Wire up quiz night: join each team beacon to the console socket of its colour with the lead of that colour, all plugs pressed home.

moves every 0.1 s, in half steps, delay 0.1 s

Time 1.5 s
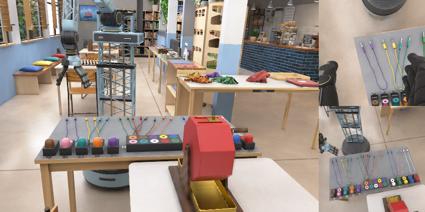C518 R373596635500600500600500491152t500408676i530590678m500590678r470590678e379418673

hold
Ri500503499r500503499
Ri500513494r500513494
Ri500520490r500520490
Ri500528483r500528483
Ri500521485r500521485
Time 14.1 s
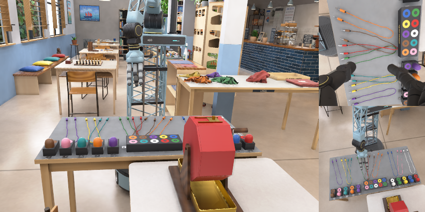C518 R475581603509600499491500400074t500451676i530625657m500547678r470625657e489411655

R484492494505538507500
R485492495505538507500
R484490497506538508500
R484492497506538508500
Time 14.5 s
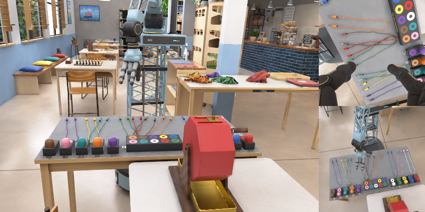C518 R471579603505600501463503407074t500451676i530625657m500547678r470625657e497411654

R487492497506536508500
R485494495505536510500
R485492495506538511500
R488492495508538509500
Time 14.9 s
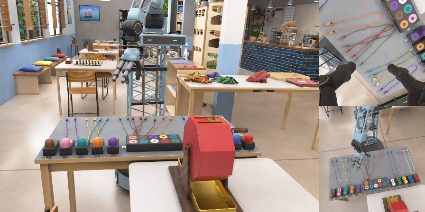C518 R468578602500600505440504420074t500451676i530625657m500547678r470625657e507414653

R488492495508538509500
R485492495505538510500
R484492497505538510500
R485494495506536508500
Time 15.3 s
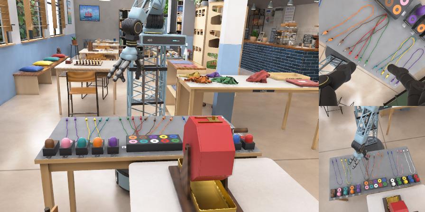C518 R465576601496599510420503440074t500451676i530625657m500547678r470625657e515417651

R485494495508534509500
R487494494506534508500
R491494498505526507500
R493496499502516504500
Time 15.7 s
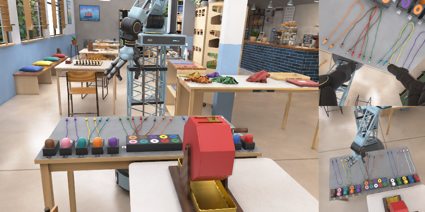C518 R463575600494599515409501458074t500451676i530625657m500547678r470625657e519421649

R494498500502508501500
R498500499
hold
hold
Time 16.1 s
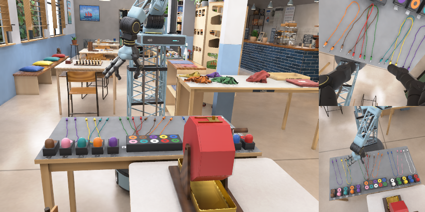C518 R462575600494599516407501463074t500451676i530625657m500547678r470625657e521423648

hold
R500504500e511508499
R500512500e510516501
R502524501e504526501
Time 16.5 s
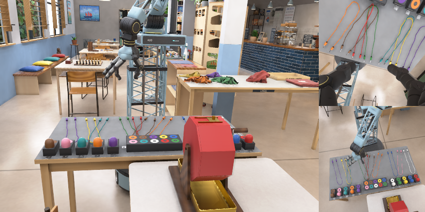C518 R462575600494599516407501463074t500451676i530625657m500547678r470625657e521423648

R499536502e499534502
R497546500e500544497
R500554500e500550494
R501550498e500546497
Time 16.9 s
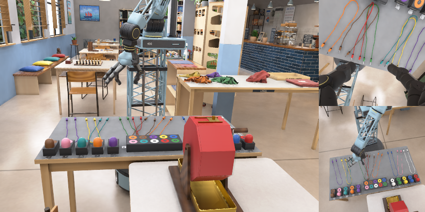C518 R462583600494599516407501463074t500451676i530625657m500547678r470625657e522430647

R500544500e500542500
R500540500e500540500
R500540500e502540501
R500542500e502542501
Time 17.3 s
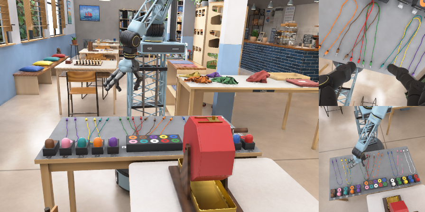C518 R462594600494599516407501463074t500451676i530625657m500547678r470625657e522442647

R500544500e499544502
R500544500e499544502
R500546500e500544500
R500540500e502540501
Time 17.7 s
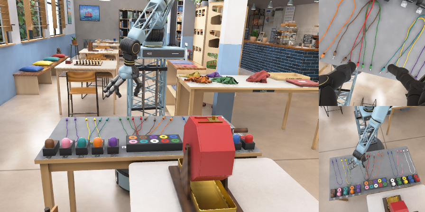C518 R462603600494599516407500463074t500451676i530625657m500547678r470625657e522451647

R500540500e502540501
R500542500e502542501
R500544500e500544500
R500540500e500540503
